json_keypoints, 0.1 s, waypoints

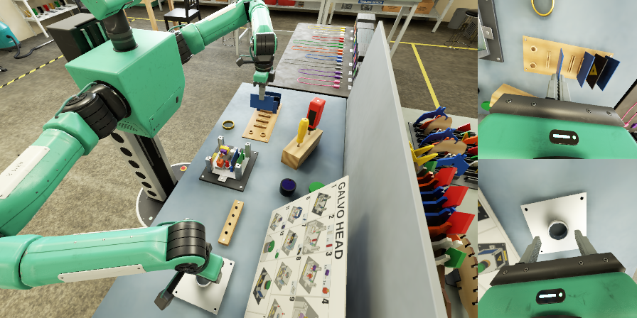R 516 -484 48, 0 1 -100, -100 0 0, 70. L 481 194 148, 1 0 -100, 0 100 0, 2. Base. Camera 669 -586 666, -24 61 -75, 94 33 -3
{"right": {"points": [516.2, -484.5, 168.1, 561.5, -484.0, 48.1, 471.4, -483.6, 48.0]}, "left": {"points": [480.0, 193.9, 268.3, 480.7, 205.0, 148.3, 480.7, 183.1, 148.3]}, "base": [0.0, 0.0, 0.000]}

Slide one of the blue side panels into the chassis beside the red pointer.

{"right": {"points": [516.2, -483.6, 167.0, 561.5, -484.5, 47.1, 471.5, -483.9, 46.8]}, "left": {"points": [472.1, 120.4, 274.3, 471.9, 130.6, 154.4, 472.1, 110.6, 154.3]}, "base": [0.4, 0.1, 0.001]}
